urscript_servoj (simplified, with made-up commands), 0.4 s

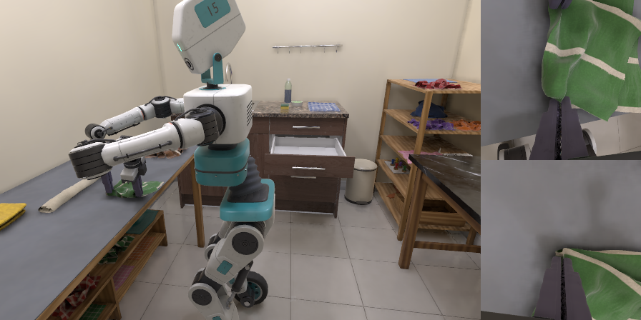R joints 88 -9 -104 47 -84 81 55, 538 40 813, 0 -6 -100, 0 -100 6, 2. L joints 81 42 -98 121 70 -61 87, 395 56 812, 15 -34 -93, 3 -94 35, 3. Torso joints 318. Base. Camera -192 1058 1351, 14 -93 -35, -99 -15 -2
right: servoj([1.5376, -0.1497, -1.8182, 0.8193, -1.4585, 1.4184, 0.9670])
right: rq_move(251)
left: servoj([1.4128, 0.7275, -1.7148, 2.1205, 1.2214, -1.0578, 1.5129])
left: rq_move(249)
set_torso([0.318])
set_base([0.000, 0.000, 0.0000])

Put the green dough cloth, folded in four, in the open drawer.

right: servoj([1.5212, -0.1558, -1.8255, 0.8068, -1.4653, 1.4060, 0.9631])
right: rq_move(255)
left: servoj([1.4421, 0.6092, -1.7533, 2.0765, 1.1994, -1.1727, 1.5826])
left: rq_move(229)
set_torso([0.322])
